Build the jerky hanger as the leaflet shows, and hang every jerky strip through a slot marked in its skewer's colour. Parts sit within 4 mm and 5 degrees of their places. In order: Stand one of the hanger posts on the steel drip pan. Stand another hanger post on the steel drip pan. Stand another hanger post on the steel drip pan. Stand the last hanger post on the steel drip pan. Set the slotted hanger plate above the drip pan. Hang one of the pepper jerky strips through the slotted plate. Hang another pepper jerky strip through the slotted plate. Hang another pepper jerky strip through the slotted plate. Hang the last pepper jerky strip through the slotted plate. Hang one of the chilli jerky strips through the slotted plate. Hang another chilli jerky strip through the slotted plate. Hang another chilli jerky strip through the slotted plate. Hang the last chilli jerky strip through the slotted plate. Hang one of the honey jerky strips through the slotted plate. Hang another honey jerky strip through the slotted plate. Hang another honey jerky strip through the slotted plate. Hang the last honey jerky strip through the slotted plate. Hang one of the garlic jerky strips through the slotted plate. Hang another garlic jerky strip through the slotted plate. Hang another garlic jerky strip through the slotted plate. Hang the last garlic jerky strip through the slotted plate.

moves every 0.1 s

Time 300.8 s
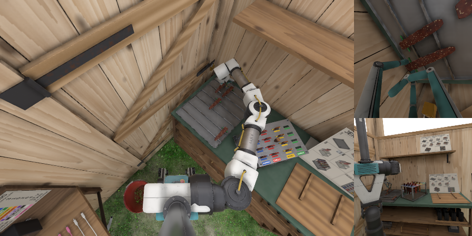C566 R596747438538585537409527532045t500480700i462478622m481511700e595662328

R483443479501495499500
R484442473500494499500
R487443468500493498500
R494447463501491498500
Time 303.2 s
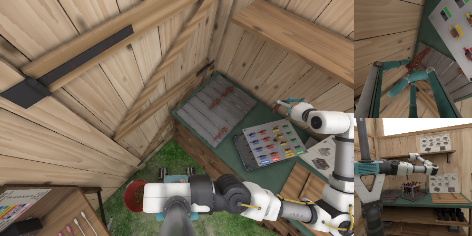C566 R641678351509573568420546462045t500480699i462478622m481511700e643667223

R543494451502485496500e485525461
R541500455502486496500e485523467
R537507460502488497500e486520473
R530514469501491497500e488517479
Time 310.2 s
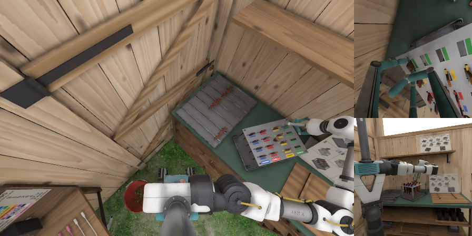C566 R667713331489593536430519431051t500474700i462478622m478513699e642666223

Rm499500500
hold
hold
hold
R498496499501501500500
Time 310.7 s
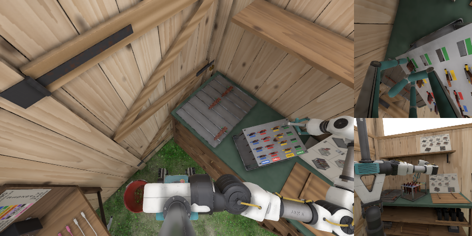C566 R667713331489593536430519431051t500474700i462478622m477513699e642666223

R498493500502501499500
R496486501503503497500
R493479505505504495500
R487474512506507494500
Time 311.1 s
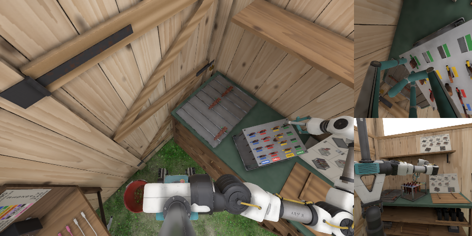C566 R666709333494591540428524435051t500474700i462478622m477513699e642666222

R481473521507510494500
R475478533507513495500
R470485543506515497500e506492523
R466495549504516499500e507490531
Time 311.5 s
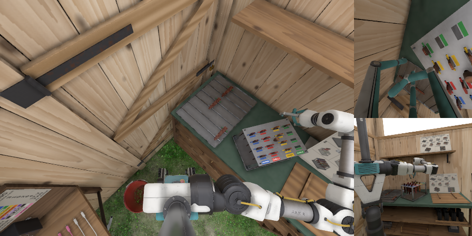C566 R659701344505588547421532448052t500474700i462478622m477513699e643664225

R463503553503516501500
R463509554503516502500
R463514554503516502500
R463518553503515501500
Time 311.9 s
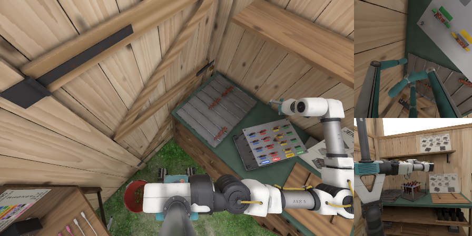C566 R648706362513587547412532465052t500474700i462478622m477513699e645659239

R463521553502515501500
R463522552502515501500
R463523551503515502500
R464523551503514502500
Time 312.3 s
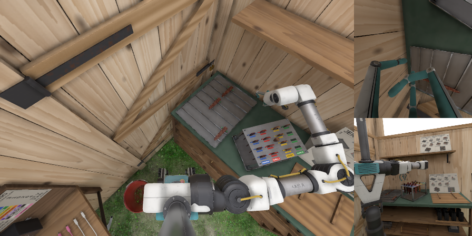C566 R637712378519587546407531479052t500474700i462478622m477513699e645653258

R464524550503514501500
R464523551502514501500e480488564
R463523551502514501500e476489565
R464523551502514501500
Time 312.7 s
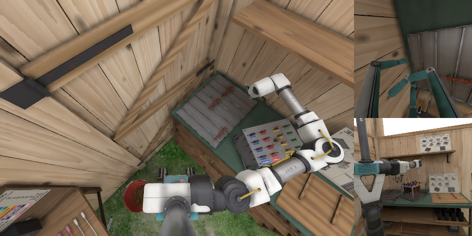C566 R625722397526586544405530498052t500474700i462478622m477513699e639648279

R464523551503514501500
R465524551503514501500
R466525550503514501500
R469528547502514501500
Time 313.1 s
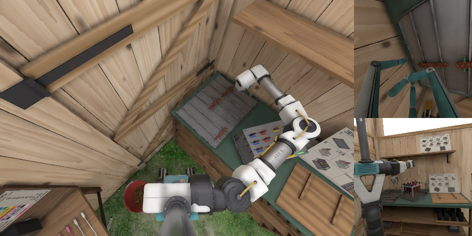C566 R614731414532585541405528514052t500474700i462478622m477513699e627648301

R473531543502514501500
R480534537502512501500
R486535530503510501500
R493533521502508501500e470519525
